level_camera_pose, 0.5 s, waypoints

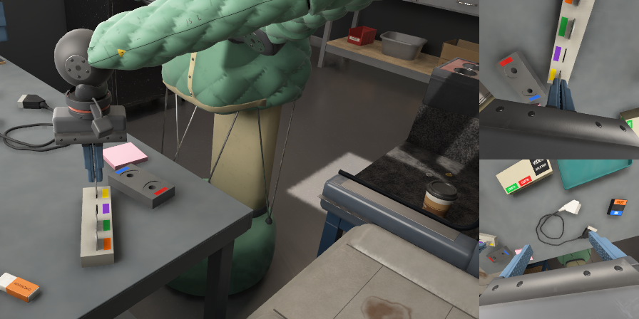R -473 264 893, 0 100 0, -68 0 73, 110. L -214 438 659, 0 100 0, -96 0 -27, 2. Camera 503, 5 50 86, 100 -9 0
R382566473500600500432500573110 L446610415500600500404500473002

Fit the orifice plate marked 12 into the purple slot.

L449607406500600500404500473000
